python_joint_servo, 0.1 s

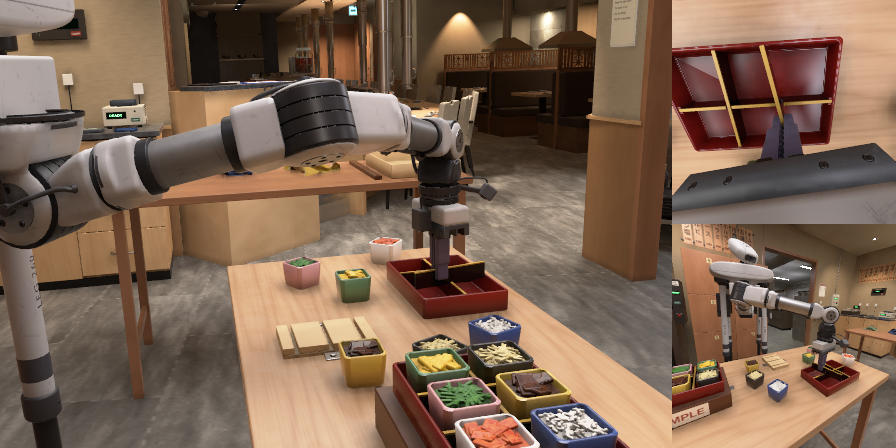R joints 11 105 -105 78 -72 79 42, 778 272 56, 1 -1 -100, 38 -92 1, 3. Torso joints 624. Base. Camera 631 -796 405, -3 97 -24, 100 2 -3
arm.servo_j([0.183, 1.837, -1.840, 1.368, -1.259, 1.377, 0.727])
arm.gripper.move(0.003)
torso.move(0.624)
base.move(0.000, 0.000, 0.000)

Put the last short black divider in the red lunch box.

arm.servo_j([0.174, 1.837, -1.854, 1.362, -1.253, 1.368, 0.849])
arm.gripper.move(0.000)
